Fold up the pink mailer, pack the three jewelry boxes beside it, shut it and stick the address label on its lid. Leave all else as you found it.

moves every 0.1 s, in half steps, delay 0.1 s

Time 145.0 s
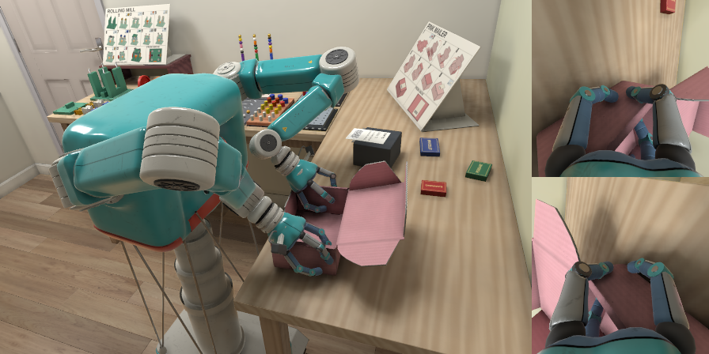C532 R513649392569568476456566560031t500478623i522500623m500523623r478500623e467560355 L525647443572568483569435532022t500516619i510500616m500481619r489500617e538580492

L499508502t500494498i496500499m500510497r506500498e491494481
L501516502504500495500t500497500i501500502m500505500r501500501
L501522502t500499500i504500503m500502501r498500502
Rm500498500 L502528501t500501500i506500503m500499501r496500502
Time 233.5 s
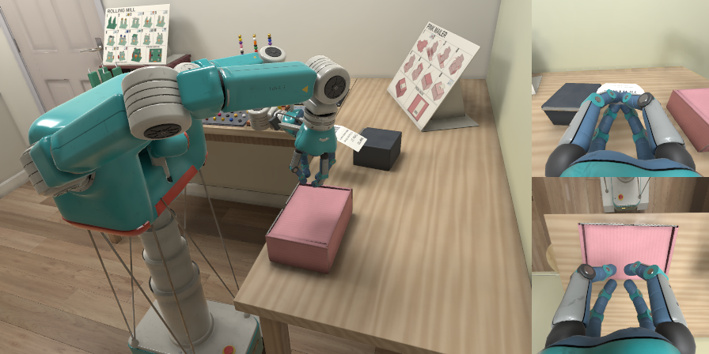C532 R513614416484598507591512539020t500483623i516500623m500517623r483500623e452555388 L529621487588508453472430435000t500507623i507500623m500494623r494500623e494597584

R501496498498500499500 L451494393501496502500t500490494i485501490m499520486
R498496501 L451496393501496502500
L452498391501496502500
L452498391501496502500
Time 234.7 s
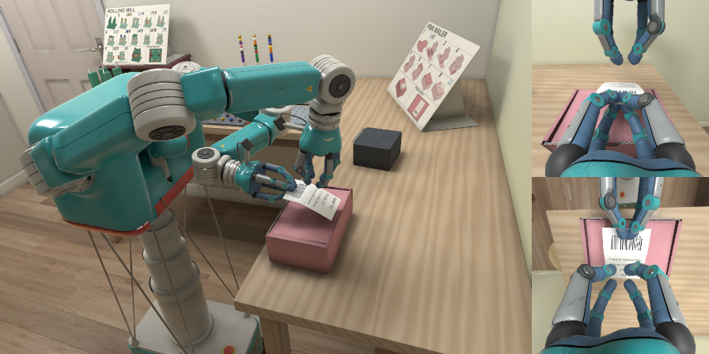C532 R514614415484598507592512538020t500483623i516500623m500517623r483500623e453556390 L501624422591514461481430431000t500507623i507500623m500494623r494500623e494613503

hold
hold
R501516498500502500500 L495512503504500507500
R503536497 L493528502507500517500i485501491m499521485
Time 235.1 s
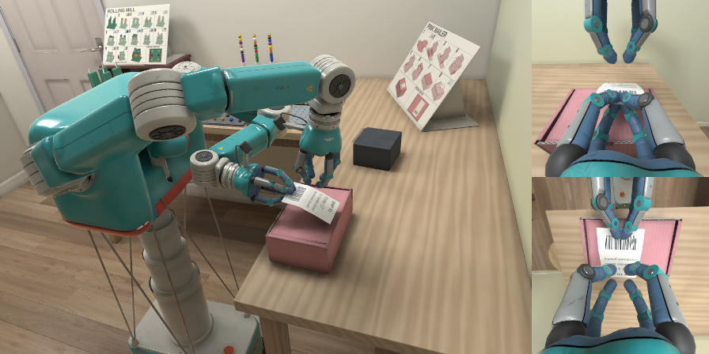C532 R514615415484598507592512538020t500483623i516500623m500517623r483500623e453557389 L500625422591516462483430430000t500507623i507500623m500494623r494500623e493614502

R502550499 L493534502509500519500i485501491m499521485
R500552500 L493530502507500519500i485501491m499521485
R498550501e506518495 L493524502505502512500i485501491m499521485
R498542499e505516497 L493518502502502507500i485501491m499521485
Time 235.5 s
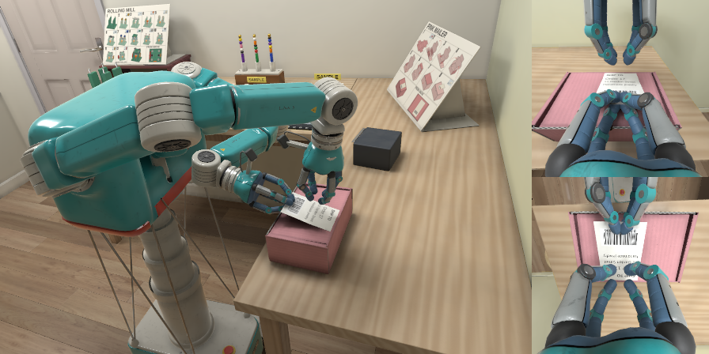C532 R514627414484598507592513538020t500483623i516500623m500517623r483500623e455562388 L499633422588530462491433427000t500507623i507500623m500494623r494500623e492617502

R500524500e502508501 L495508503501500502500t500491495i486501491m499521485
R498506499e502502501 L498500501i486501492m499521485
Li486502492m499521485
Li486502492m499521485
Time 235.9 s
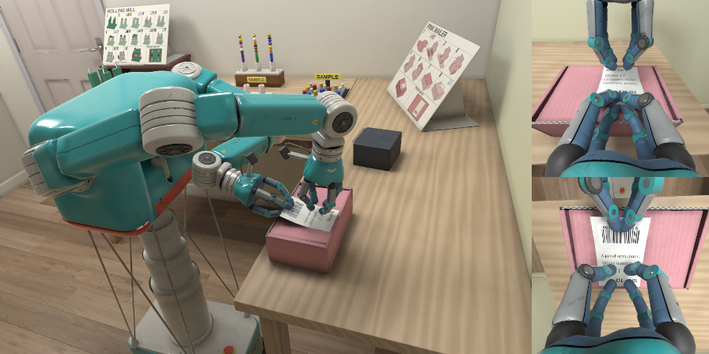C532 R514630414484598507592513538020t500483623i516500623m500517623r483500623e455563388 L499634422587531463492433426000t500507623i507500623m500494623r494500622e491618502

R498500501 Li485502491m499521485
R498512499 Li485502491m499522485
R498526499 Li486502491m499522484
R499528502 Li486502491m499522484
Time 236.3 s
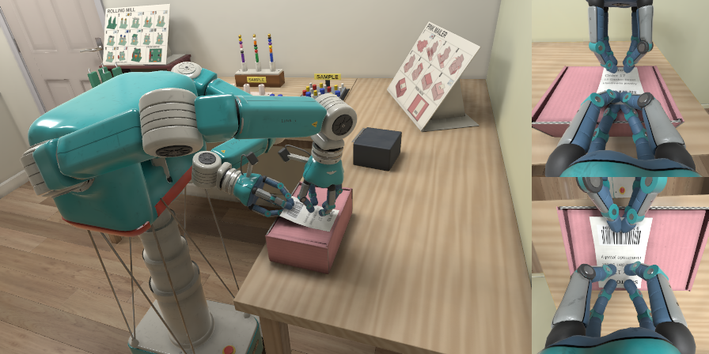C532 R514632414484598507592513538020t500483623i516500623m500517623r483500623e455563388 L499634422587531463492433426000t500507623i507500623m500494623r494500622e492618503

R499522502 Li486502491m499522484
R500514500 Li486502492m499522485
R498508499 Li486502492m499522485
Li486502491m499522484
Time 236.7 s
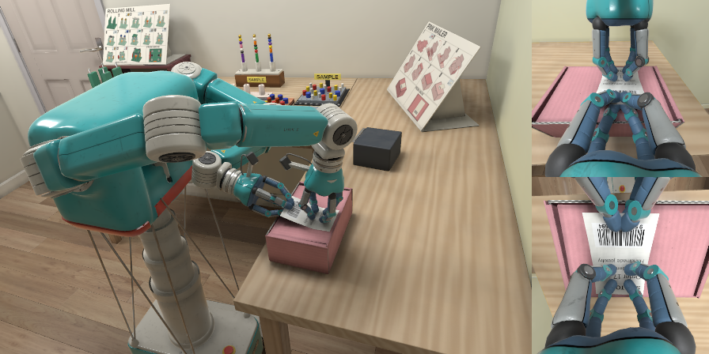C532 R515636414484599507592512538019t500483623i516500623m500516622r484500623e456566387 L499634422587531463492433426000t500507623i507500623m500494623r494500623e492618503

R498506501 Li486502491m499522484
Rm500502501r498500501 Li486502491m499522484
Li486502492m499522484
Rm500502502 Lt500493496i489502494m499517489r513500493
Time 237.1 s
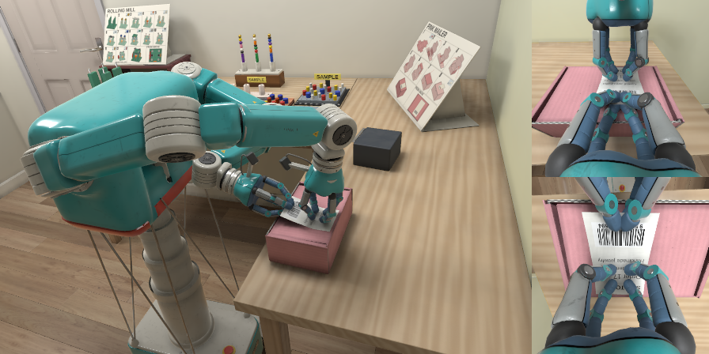C532 R515637414484599507592512538019t500483623i516500623m500515622r485500622e456566387 L499634422587531463492433426000t500507623i507500623m500494623r494500622e492618503

R498506501m500503502 Lt500498499i496501498m500506497r504500498
R498508501r497500502 Lt500501500i501500500m500499500r499500500
Lt500502500i502500500m500498500r498500500
Rr496500502 Lt500503500i503500500m500497500r497500500
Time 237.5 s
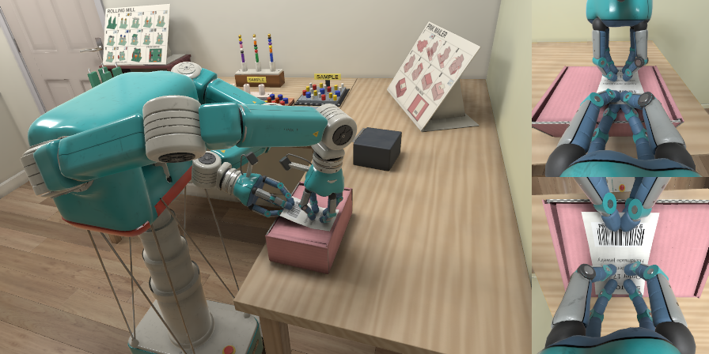C532 R515637414485599507592512537018t500483623i516500623m500515622r485500622e456566387 L499634422587531463492433426002t500508623i509500623m500493624r492500623e492618503

Rm500504502 Lt500504500i504500500m500496500r496500500
Lt500509500i509500500m500488500r490500500
Rr495500502 Lt500507500i507500500m500487499r488500500
Rm500505503r495500503 Lm500487499r487500500
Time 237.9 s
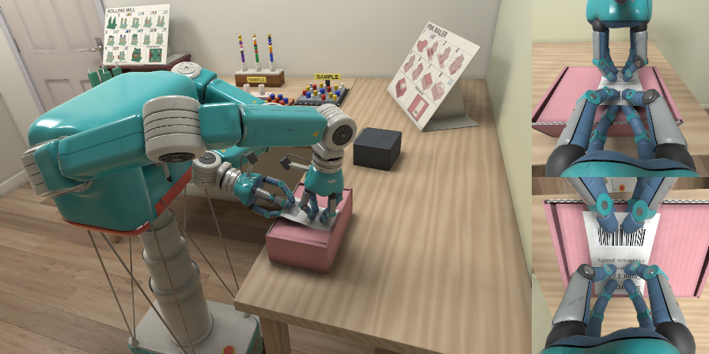C532 R515637414484599507592512538018t500483623i516500623m500515622r485500622e456566387 L499633422587531463492433426018t500516623i515500623m500485623r489500622e492618503

Lm500496500r487500501
Rm500506503r494500503 Lr487500502
L494504500m500497502r486500503
Rm500507503 L484502505r486500503
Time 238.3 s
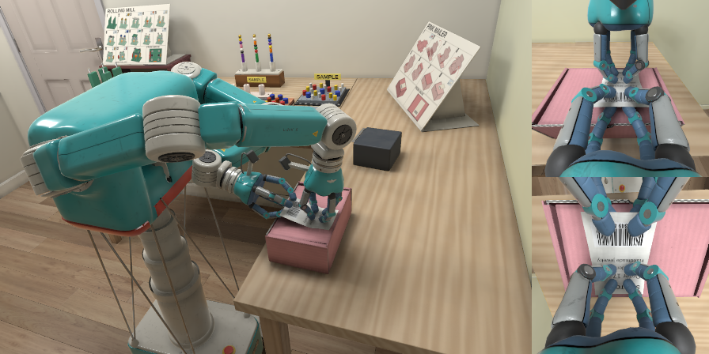C532 R514636415484599507592512538018t500483623i516500623m500515623r485500623e456566387 L499633422588531463493432427021t500517623i517500623m500483622r487500620e492618503

Rr493500503 L470498510m500498502r485500504
Rm500508503 L463496512r487500503
Rr492500503 L460494513m500501500
Rm500510503r491500503 L460494513
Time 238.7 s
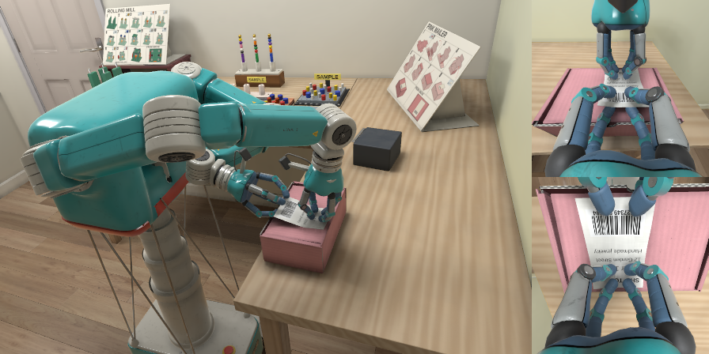C532 R514637415484599507592512538017t500483623i516500623m500514622r486500622e456566387 L495632424588531463493432427024t500517623i517500623m500480624r479500624e491618502

Rm500511504r490500504 L459492512r494500501e487520494
Rm500511504r490500504 L461488511r497500501e460584502
Rm500511504r489500504 L467486513r501500500e439614508
Rm500512504 L472488517r504500500e435598507
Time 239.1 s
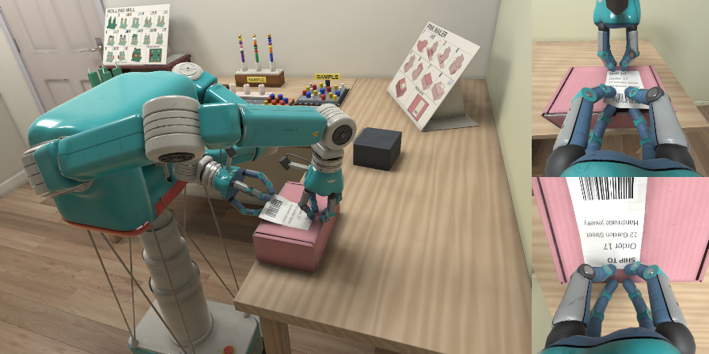C532 R514637415484599507592512538017t500483623i516500623m500514622r486500622e456566387 L486631427587532462493433426022t500517623i517500623m500482623r473500625e487626501

Rr488500504 L480490511r505500499e455558503
Rm500512504 L493494504r506500499e481522500
Rm500512504r488500504 Lr506500499
Rm500512504 Lr505500499
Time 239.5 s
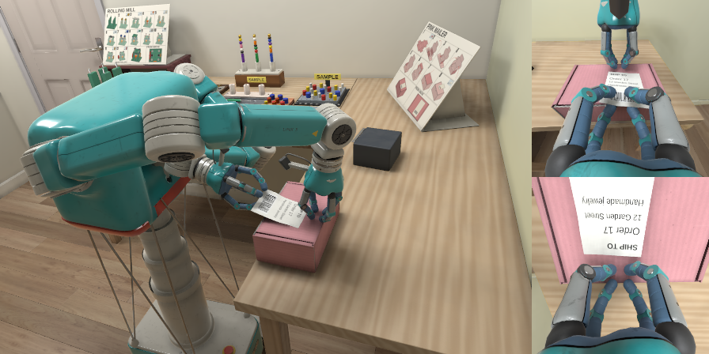C532 R514636415484599507592512538019t500483623i516500623m500516622r485500622e456566387 L483629429587532463493433426022t500517623i517500623m500482623r478500624e477640502

Rm500512504r488500504 Lr505500499
hold
Rm500513505r488500505
Rr487500505
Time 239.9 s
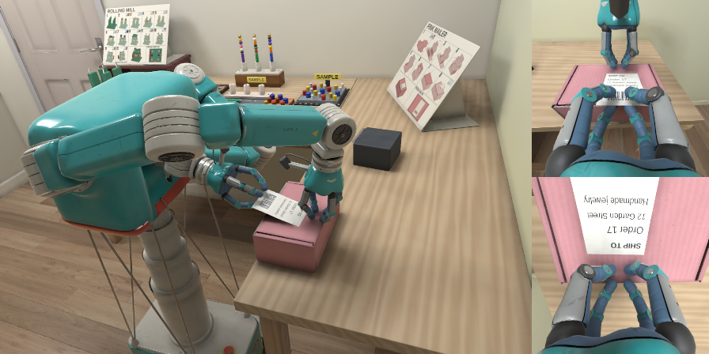C532 R514636415485599507592512538019t500483623i516500623m500516623r484500623e456566387 L483629429587531463492433426022t500517623i517500623m500482623r483500623e477639502

L501500498
hold
hold
R496512499498500493500 L500498500r499500500
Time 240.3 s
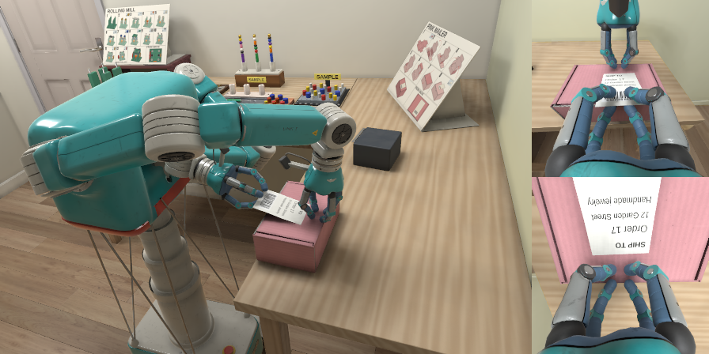C532 R515636415485599507592512538020t500483623i516500623m500517623r483500623e456566387 L483629429587531463492433426022t500517623i517500623m500482623r483500623e477639502

R494512498495500484500
R494514500491500481500
R496514501491500481500
R496514499491500483500m500510503e488474498
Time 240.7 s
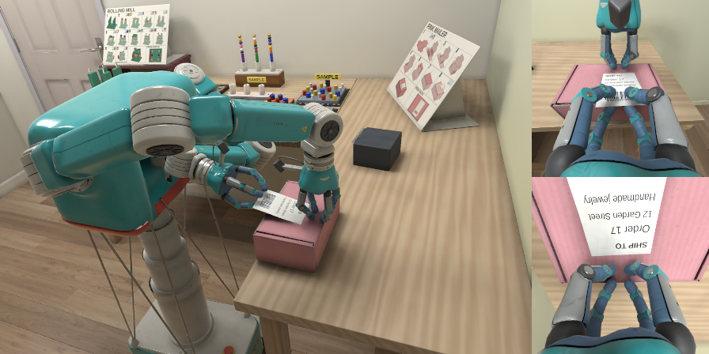C532 R514636415497600502593502537021t500483623i516500623m500518624r483500624e454561384 L483629429587531463492433426022t500517623i517500623m500482623r483500623e477639502

R496514499494500486500r489500503 Lr499500500
R497512497496500493500
R499512498
Rm500507502
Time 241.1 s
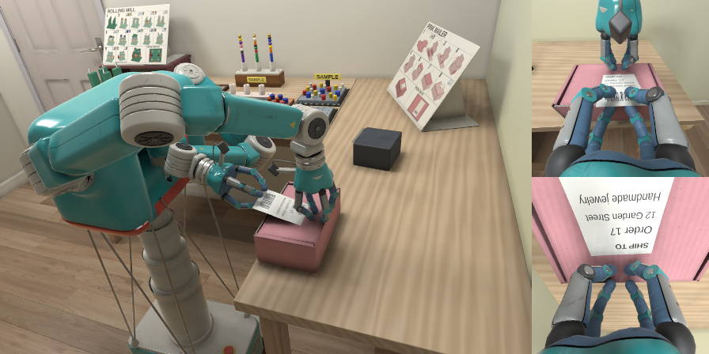C532 R514637415507600498593494537023t500484623i516500623m500520624r481500624e451556384 L483629429587531463492433426022t500517623i517500623m500482623r482500623e477639502

Rm500506502r493500502
Ri501500500m500505502r494500502
R499510498t500499501m500505501r495500502
R499504498m500504501
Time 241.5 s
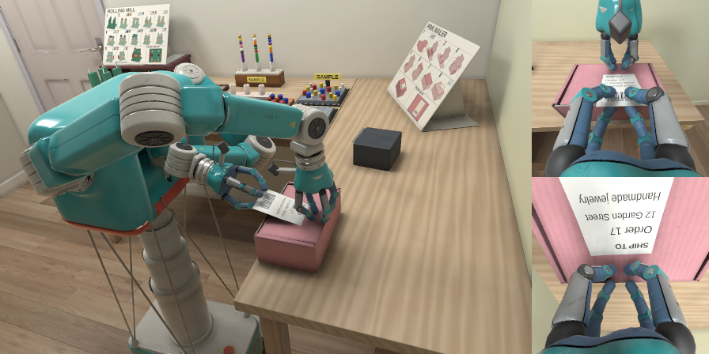C532 R514637415507600498593494537023t500484623i516500623m500520624r480500624e451556384 L483629429587531463492433426022t500517623i517500623m500482623r482500623e477639502

R499496498m500503501r496500502
R499486498m500502501 L500498500
R498478499m500498500r498500501
R498474501m500495498r503500498
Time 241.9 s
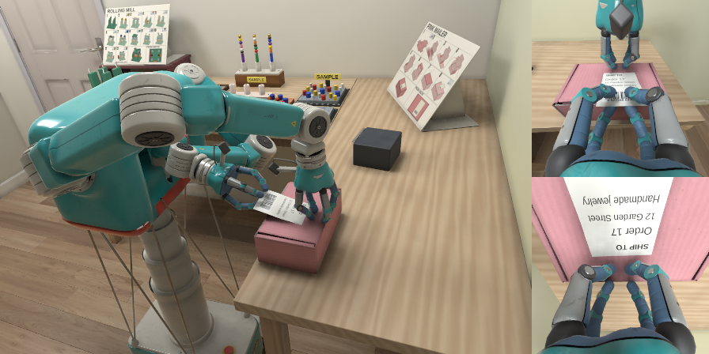C532 R514635414506600498593495537026t500483624i517500623m500523625r477500626e451556384 L484630428587532463493433426022t500517623i517500623m500482623r482500623e477639502

R498478501m500494498r506500498
R500486500r505500498
hold
Rr502500499
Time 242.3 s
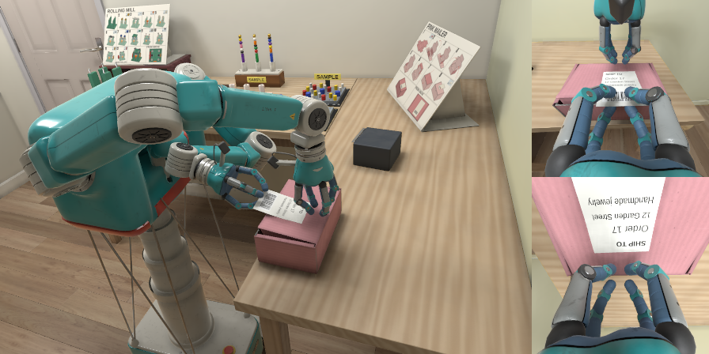C532 R514632414506600498593495537021t500483624i517500623m500517624r482500624e450554384 L483629428587531463492433426022t500517623i517500623m500482623r482500623e477639502

R498498501
L500498500
R495496503 L505498497
R491494503 L512498495r501500500
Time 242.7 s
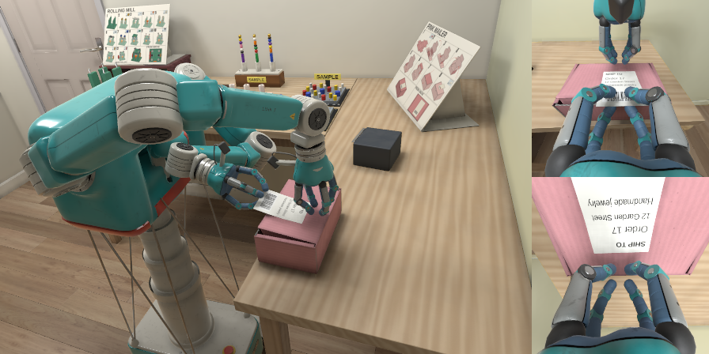C532 R514632415506600498593495537021t500483624i517500623m500517623r483500623e450554384 L484630428587532463493433426022t500517623i517500623m500482623r482500623e477639502

R491494503 L519496493
R491494503 L523496492
R490494505 L523498492
R490494505 L521498492
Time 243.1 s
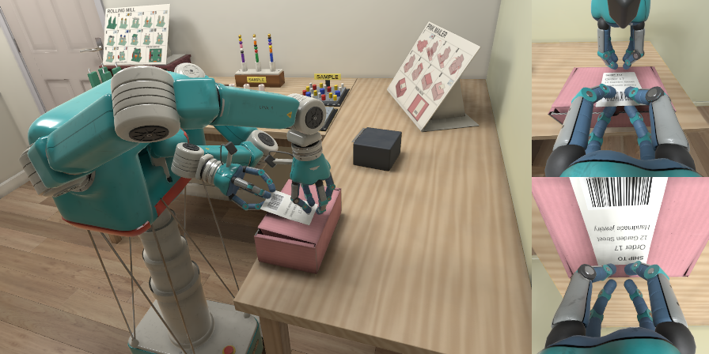C532 R512631415506600498593495537021t500483624i517500623m500517623r483500623e449553383 L488629427587532463493433426022t500517623i517500623m500482623r483500623e479639503

L517498493
R496496501 L512498495
L507498498r499500500
hold
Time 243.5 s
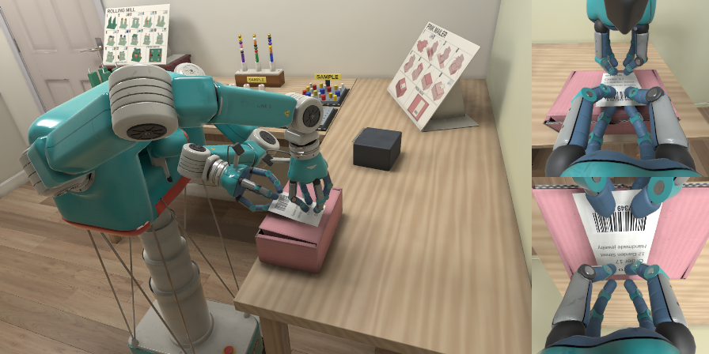C532 R511631416506600498593495537021t500483624i517500623m500517623r483500623e449552383 L492630425587531463493433426022t500517623i517500623m500482623r483500623e480638503

hold
hold
hold
hold
